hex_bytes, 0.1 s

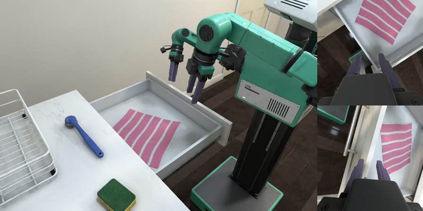R 74 593 992, -15 81 -57, -51 -56 -66, 30. L 112 404 576, -12 98 15, -22 -17 96, 40. Camera 1500, 0 62 79, 100 0 0

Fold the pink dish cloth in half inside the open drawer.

7A28A281C88D7E07E5A537C187888E7C28228D18CB
